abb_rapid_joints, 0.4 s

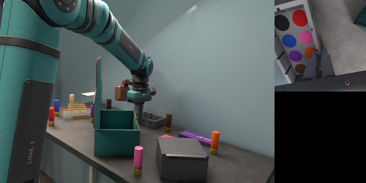R joints -17 8 104 0 68 -72, 689 194 31, 0 0 -100, -100 2 0, 7. Base. Camera -28 -395 329, 75 63 -19, 65 -76 6
MoveAbsJ [-17.2,8.2,104.0,0.0,67.7,-71.9], vmax, fine, tool0;
g_MoveTo 6.8;
Set_base [0.0,0.0,0.0];

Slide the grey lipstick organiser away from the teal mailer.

MoveAbsJ [-18.4,5.5,107.3,0.0,67.1,-68.7], vmax, fine, tool0;
g_MoveTo 6.3;
